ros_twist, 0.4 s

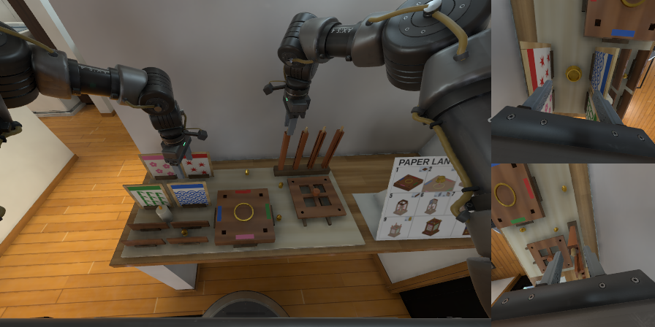R 653 -159 266, 0 0 -100, 100 5 0, 40. L 554 208 175, 0 1 -100, -99 12 0, 77. Base. Head 0 48. Camera 128 -9 658, 67 0 -74, 0 -100 -1

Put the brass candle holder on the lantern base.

right_twist: {linear: {x: 0.000, y: 0.000, z: 0.000}, angular: {x: 0.00, y: 0.00, z: 0.00}}
right_gripper: {position: 0.040}
left_twist: {linear: {x: 0.008, y: 0.034, z: -0.201}, angular: {x: -0.01, y: 0.00, z: 0.32}}
left_gripper: {position: 0.077}
cmd_vel: {linear: {x: 0.000, y: 0.000}, angular: {z: 0.000}}
head: {pan: 0.00, tilt: 0.00}
